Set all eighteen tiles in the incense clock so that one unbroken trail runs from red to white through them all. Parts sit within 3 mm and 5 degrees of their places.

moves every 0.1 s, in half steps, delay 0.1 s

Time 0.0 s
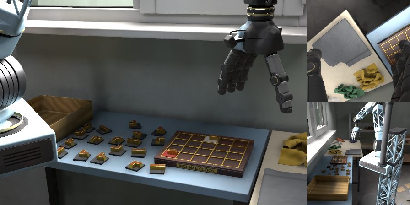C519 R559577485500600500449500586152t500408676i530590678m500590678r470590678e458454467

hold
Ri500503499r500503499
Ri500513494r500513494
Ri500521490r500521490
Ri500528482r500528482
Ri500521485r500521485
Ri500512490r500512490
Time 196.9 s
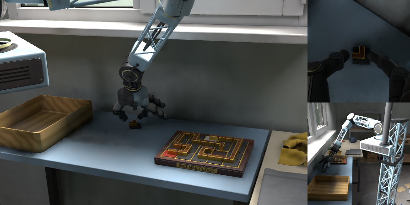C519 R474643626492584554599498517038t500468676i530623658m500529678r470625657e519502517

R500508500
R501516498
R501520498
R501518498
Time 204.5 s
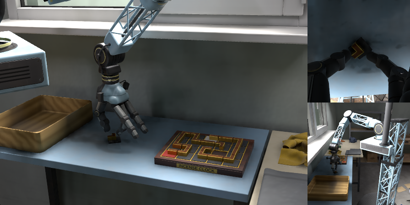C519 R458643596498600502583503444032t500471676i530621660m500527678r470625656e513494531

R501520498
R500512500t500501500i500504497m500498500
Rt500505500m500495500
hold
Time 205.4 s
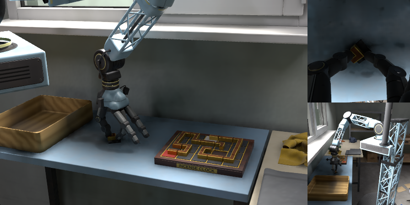C519 R458647596498600502583502445022t500476676i530625657m500521678r470625656e513498532

Rt500510497i500493506m500488495r500493506
Rt500510497i500493506m500487495r500493506
Rt500507498i500492506m500491497r500492506
Rt500504499i500492506m500495498r500492506
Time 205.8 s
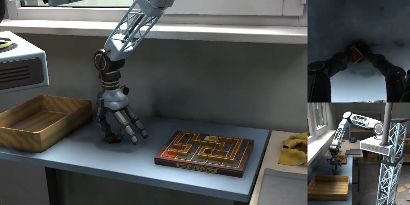C519 R458648596498600502583502445020t500477676i530619662m500520678r470619661e513498532

Ri500492506r500492506
Ri500492505m500494498r500492505
Ri500494504r500492505
hold
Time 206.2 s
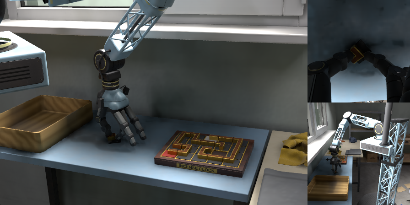C519 R458648596498600502583502445021t500477676i530610668m500521678r470610668e513498532

Ri500496502r500495503
hold
R500498500
R500486500i500498501
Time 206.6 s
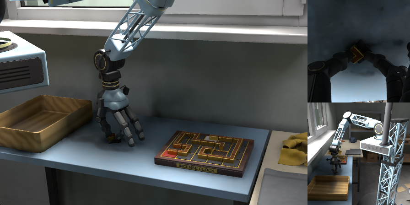C519 R458648596498600502583502445021t500477676i530604672m500521678r470603672e513498532

R504472498
R523462488500504500500
R546458476500510500500m500493498
R576462461500514500500t500506498i500497501m500491497r500497501e521460424
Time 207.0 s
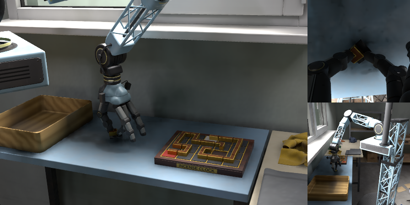C519 R461642595499600502582502443021t500477676i530603672m500521678r470603672e513493530

R599468449500518500500t500507498i500495502m500490497r500495502e524466408
R614476444500520500500t500508497i500494503m500489496r500494503e522466399
R615480442500520500500t500509497m500487496e516472405
R613486441500520500500t500509497i500497502m500486495r500497502e513480410
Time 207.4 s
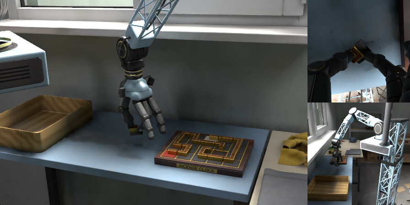C519 R482635584499600502574502432020t500477676i530598675m500520678r470598675e518485511

R613492441500522500500i500498501r500498501e510486416
R615498443500522500500i500498501e509496417
R614498444498520499500
R615500442498520499500
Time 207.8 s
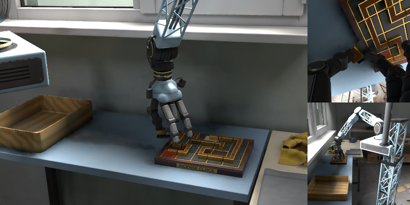C519 R507634572499600503562503422020t500477676i530595676m500520678r470595676e520482492

R615502443500520500500
R615504442500520500500
R612506443501520498500
R597506453501518498500
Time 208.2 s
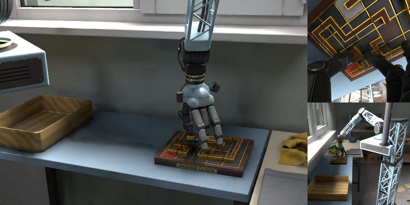C519 R531634559499600502550503413020t500477676i530595676m500520678r470595676e521483478

R579506461499516497500
R556504472498510499500
R535502484500506500500t500508498m500488496r500499500
R517500491t500507498m500490497
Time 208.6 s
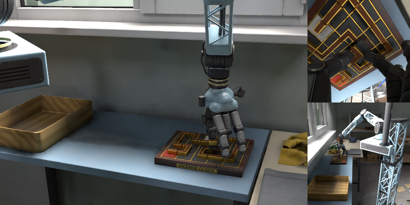C519 R546636552499600502541503409020t500477676i530595676m500520678r470595676e522487470

Rt500504499m500494498r500501500
R499500502499500497500i500503498r500504498
Ri500505498r500505498
Ri500506497r500505497
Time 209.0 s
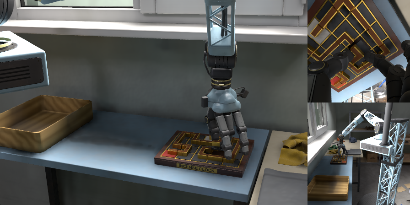C519 R548636551500600503541502409020t500477676i530596676m500521678r470596675e522488469

hold
R500506500499500502500
R499516502498498503500i500502499r500502499
R499524502
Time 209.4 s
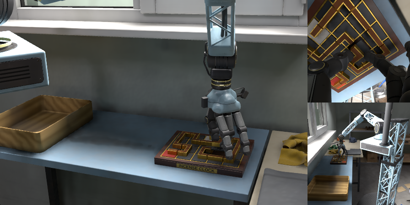C519 R548637551499600502541502409020t500477676i530601673m500521678r470601673e522488469

R499526502
R498522499498500499500
R498516499
R500508500
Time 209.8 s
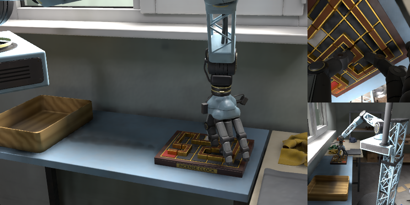C519 R547642551499600501541501409020t500477676i530602673m500521678r470602673e523492471

R500506500t500503499m500496499
R500506500t500501500m500499500
Rt500501500m500501501
Rt500500499
Rt500499500m500502501
Rm500503501
Rt500497500m500505501
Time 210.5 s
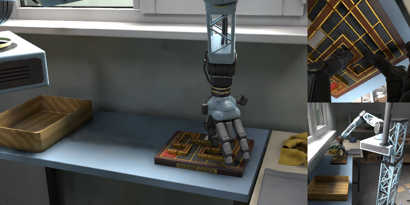C519 R547642551499600501541501409022t500475676i530602673m500520677r470602673e523492472

Rt500495500m500508501
Rt500495500m500509502
Rt500497500m500509502
Rt500499500m500509503
Rt500501500m500510503
hold
Rm500510503
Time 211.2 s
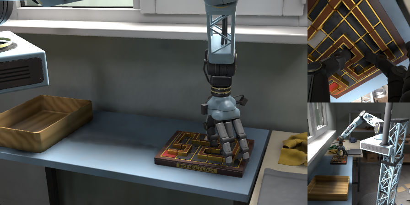C519 R547642552499600501541501409030t500471676i530602673m500524676r470602673e523493472

Rm500510503
Rm500510503
Rm500510503
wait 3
Rm500508504
hold
Rt500504500i500523484m500501502r500523484
R498504499502498501500t500506500m500496501
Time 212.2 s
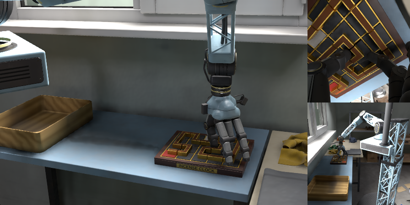C519 R548642552499600500541501409033t500471676i530602673m500527678r470602673e523492472

R498502499m500495500
R498502499502502501500t500506500m500495500
R499500502t500501500m500494500
R500500500m500495500
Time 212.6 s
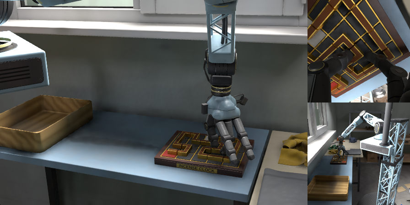C519 R547642551499600501542501409024t500476676i530624657m500523678r470624657e523492472

Rt500502499m500499499
R500500500t500506498i500499501m500495498r500498502
R501498503t500510497i500495504m500490496r500494505
R501498503t500512496i500491508m500486495r500493506
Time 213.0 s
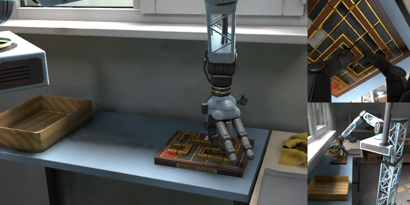C519 R547642551499600501541501409021t500477676i530625657m500522678r470624657e523492471

R501498503t500510497m500486495r500492506
R501500503i500492506m500485495r500492506
R501502503i500492506r500492506
R499506502i500492506r500492505
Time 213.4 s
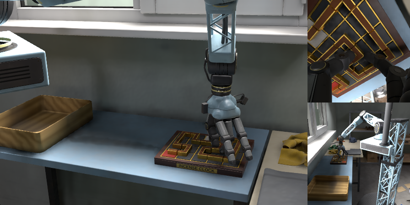C519 R548641552499600501541502409018t500480675i530616665m500521678r470616664e523492472

R500508500i500492505r500492505
R502508501i500495503r500492505
R502508501t500504499i500499500m500492498r500498502
Rt500501500i500505497m500499500r500504498
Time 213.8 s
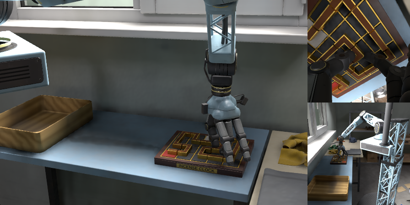C519 R548642552499600501541502409017t500480675i530606671m500521678r470606670e523493472

Rt500499500m500501500
R502508501r500504497
Rt500498500
Rt500498500m500501500
Rt500494500m500505500
Rt500491501i500506495m500507501r500507495
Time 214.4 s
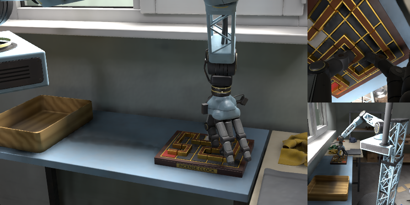C519 R548642552499600501541502409021t500479675i530611668m500523677r470610668e523493472

Rt500490501i500507494m500508502r500510493
Rt500494501i500511491m500504501r500511492
Rt500498500i500509492m500502501r500508494
Rt500501500i500507494r500505496
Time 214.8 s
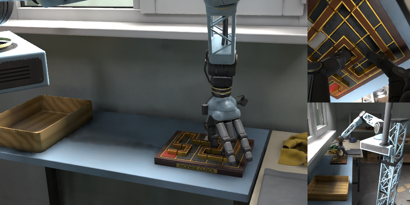C519 R548643552499600501541501409035t500470676i530617663m500528678r470619662e523493472

Rr500503497
hold
Ri500501499m500500501
R500496500
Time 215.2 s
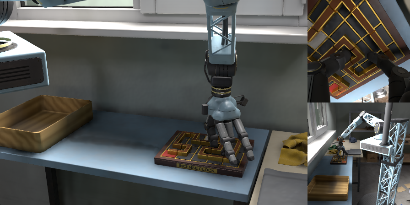C519 R548643552499600501541501409034t500471676i530624657m500528678r470622659e523493472

R500486500r500503497
R496470500500496500500m500499500r500503497
R489452503500490500500m500499499
R477436507500484500500t500497500m500502499r500503497
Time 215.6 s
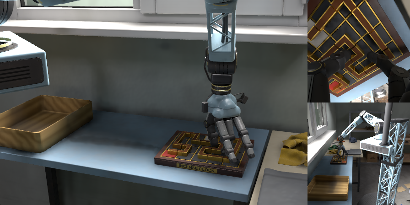C519 R548640552499600501542501409034t500471676i530624657m500528679r470620661e523491471

R462422513500474500500t500494500m500506499r500503497e485444486
R442424519498468499500t500490500m500509500r500503497e483444493
R423446524498464499500t500489500m500511500r500507494e486452508
R417472527500466500500t500488500m500511500e491468520
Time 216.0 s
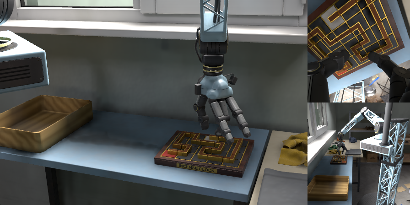C519 R540624555500600501557501418042t500466676i530624657m500532678r470618663e520479469

R424492527500470500500t500489500m500510500r500507494e496484523
R439502520500478500500m500507500
R458506512499486502500
R475504506499492502500
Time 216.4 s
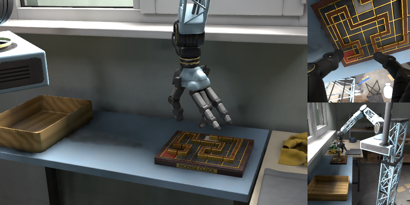C519 R524621560501600500574500433066t500454676i530624657m500544678r470624657e518474474

R489502503
hold
hold
hold
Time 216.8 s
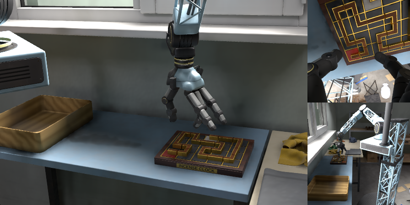C519 R521622561500600500576500435069t500453676i530624657m500545678r470625657e518474476

hold
hold
hold
hold
